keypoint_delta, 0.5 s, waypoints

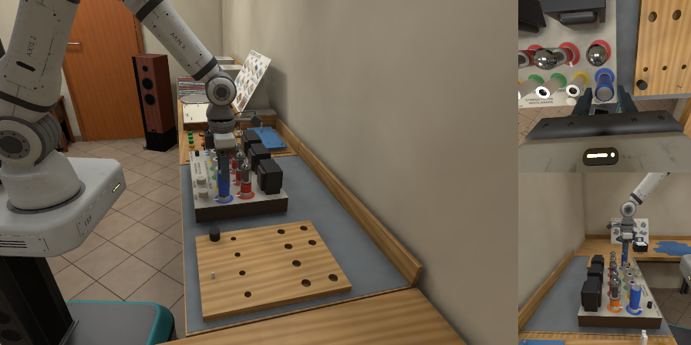R -86 381 697, 0 100 0, 27 0 -96, 46. Base. Camera 532, 1 48 88, 100 -3 0

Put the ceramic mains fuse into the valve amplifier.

R500448436500500499499500498 B500500500
